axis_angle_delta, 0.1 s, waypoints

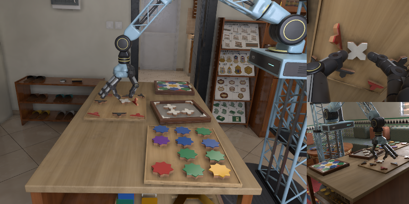R 842 -40 55, -1 1 -100, 91 42 -1, 43, tips 0 -35 176, 30 125 157, 0 32 178, -30 124 157. Base. Camera 680 1173 466, 0 -94 -34, -100 -2 4

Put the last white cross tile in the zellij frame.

position: 0.2 0.0 -0.5; rotation: -0.12 -0.99 -0.11 0.5; gripper: 4.3; thumb: 0.0 0.0 0.0; index: 0.0 0.0 0.0; middle: 0.0 0.0 0.0; ring: 0.0 0.0 0.0
base: 0.0 0.0 0.0
